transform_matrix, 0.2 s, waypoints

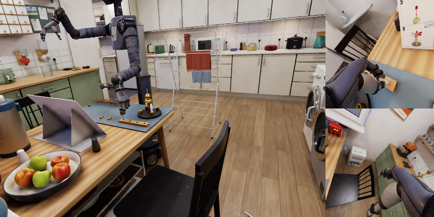R 608 -59 1314, 0 0 -100, 100 0 0, 96, tips 15 -12 123, 21 106 124, 4 106 125, -13 107 122, -28 104 102. L 358 629 830, 0 0 -100, -13 -99 0, 4, tips 15 -36 125, 24 -56 126, 6 -56 126, -10 -40 64, -21 -40 58. Base. Camera 718 1753 1270, -48 -80 -35, -84 53 -7
right matrix: 0.000 1.000 -0.001 0.608 1.000 0.000 -0.001 -0.059 -0.001 -0.001 -1.000 1.314; gripper: 0.096; thumb: 0.015 -0.012 0.123; index: 0.021 0.106 0.124; middle: 0.004 0.106 0.125; ring: -0.013 0.107 0.122; little: -0.028 0.104 0.102
left matrix: 0.991 -0.132 0.001 0.358 -0.132 -0.991 0.002 0.629 0.000 -0.002 -1.000 0.830; gripper: 0.004; thumb: 0.015 -0.036 0.125; index: 0.024 -0.056 0.126; middle: 0.006 -0.056 0.126; ring: -0.010 -0.040 0.064; little: -0.021 -0.040 0.058
base: 0.000 0.000 0.000

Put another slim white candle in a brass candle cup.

right matrix: 0.000 1.000 -0.001 0.608 1.000 0.000 0.000 -0.059 0.000 -0.001 -1.000 1.314
left gripper: 0.000; thumb: 0.016 -0.046 0.122; index: 0.023 -0.050 0.124; middle: 0.006 -0.052 0.124; ring: -0.010 -0.040 0.061; little: -0.020 -0.041 0.055
base: 0.000 0.000 0.001
